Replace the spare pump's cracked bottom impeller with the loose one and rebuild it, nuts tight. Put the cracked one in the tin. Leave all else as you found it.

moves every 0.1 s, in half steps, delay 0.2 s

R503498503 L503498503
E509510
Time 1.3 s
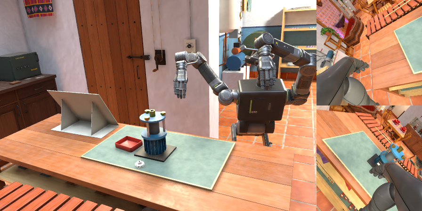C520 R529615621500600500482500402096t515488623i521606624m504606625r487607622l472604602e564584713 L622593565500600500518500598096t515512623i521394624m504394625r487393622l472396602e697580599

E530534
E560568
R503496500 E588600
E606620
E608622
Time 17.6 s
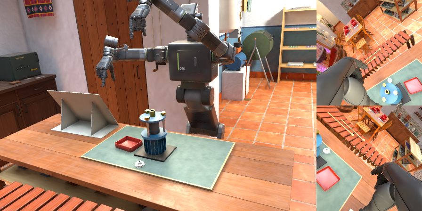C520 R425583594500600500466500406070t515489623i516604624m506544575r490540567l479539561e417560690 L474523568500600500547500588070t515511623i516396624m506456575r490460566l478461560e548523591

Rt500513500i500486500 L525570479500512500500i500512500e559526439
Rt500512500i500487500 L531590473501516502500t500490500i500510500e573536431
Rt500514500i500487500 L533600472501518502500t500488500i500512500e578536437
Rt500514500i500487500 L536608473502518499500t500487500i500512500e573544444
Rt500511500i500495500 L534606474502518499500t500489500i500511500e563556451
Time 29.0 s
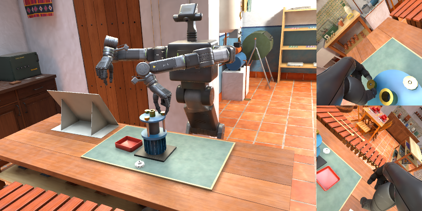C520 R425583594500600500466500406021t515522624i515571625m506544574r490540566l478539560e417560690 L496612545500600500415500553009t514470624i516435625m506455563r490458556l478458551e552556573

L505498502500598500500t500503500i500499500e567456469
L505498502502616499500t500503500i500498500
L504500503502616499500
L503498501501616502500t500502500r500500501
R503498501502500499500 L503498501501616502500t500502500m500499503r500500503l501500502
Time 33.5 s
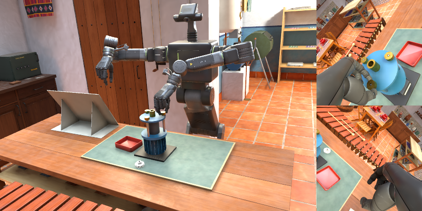C520 R425583594500600500466500406021t515522624i515571625m506544574r490540566l478539560e417560690 L496612546500600500583500556010t515471624i515436625m506456570r490460562l479461556e595551560

L503498501500392500500
L503498501500386500500t501494499i501505499m500500499r499499498l500499499e404488514
L503498501499382498500t501493498i501506498m500500498
L504498500499382498500t501492498i501508498m500500497r499499498l500499498e392492529
L504498500499382498500t502491498i501508498r500499498l500499498
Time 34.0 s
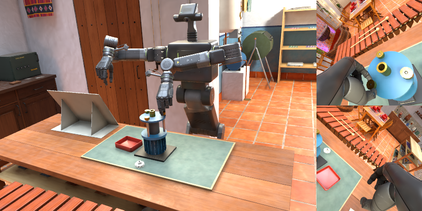C520 R425583594500600500466500406021t515522624i515571625m506544574r490540566l478539560e417560690 L496613546499600501526499597010t515471624i515435625m506456567r490459560l479460554e582551562

L504496500499382498500t502490497i501510497m500499498r500499498e396516538
L504498503499382498500t502491497i501508498m500499498r500499498l500500498
L504496503499390498500t501494499i501504499l500500499
L504498503500430500500t500498500i500501500m500501500r500500501l500500501
L504498503500478500500t500501500i500499500m500501501l500500501
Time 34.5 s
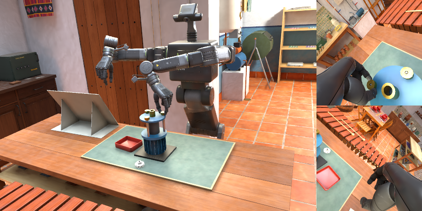C520 R425583594500600500466500406021t515522624i515571625m506544574r490540566l478539560e417560690 L496613545500600500423500564010t515470624i515436625m506455563r490457557l478458551e557554570

L503496501498542501500t500502500e525478488
L504498500500590500500t500503500i500499500m500500501e560454473
L505498502500614500500t500503500i500498500
L505498502500616500500
L503498501501616502500t500502500m500500503r500500502l500500501
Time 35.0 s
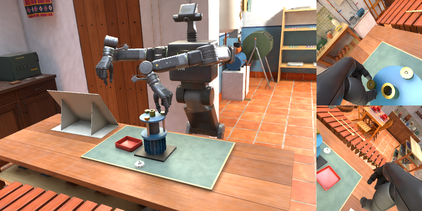C520 R425583594500600500466500406021t515522624i515571625m506544574r490540566l478539560e417560690 L496612545500600500437500577013t515473624i516434625m506456564r490458558l478458552e556553571

L502496499501616502500m500501505l500500502
L503496501501616502500m500500506l501502505
L503496501500616500500t500497500i500503500m500500507r500502507l501502506e598506483
L503498501501610502500t500495500i500505500l501502505
L503496501501602502500e569506495
